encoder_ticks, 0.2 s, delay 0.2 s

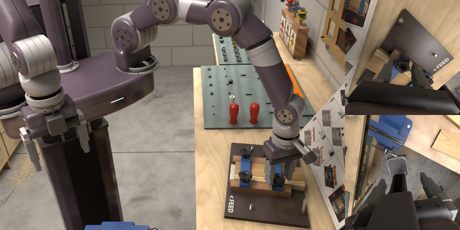R joints -11 -10 33 118 0 39 11, 321 -138 1162, 0 0 -100, 0 -100 0, 94. L joints 25 55 25 69 0 31 139, 479 383 931, 0 0 -100, -28 -96 0, 49. Torso joints 861. Base. Camera 957 -245 1630, -72 44 -54, 55 84 -4
1925,1936,2422,3389,2047,2494,2172,94,2332,2670,2334,2836,2049,2402,3627,49,861,0,0,2048

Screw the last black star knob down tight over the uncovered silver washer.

1925,1936,2422,3389,2047,2494,2172,94,2330,2669,2333,2836,2041,2405,3861,9,861,0,0,2048
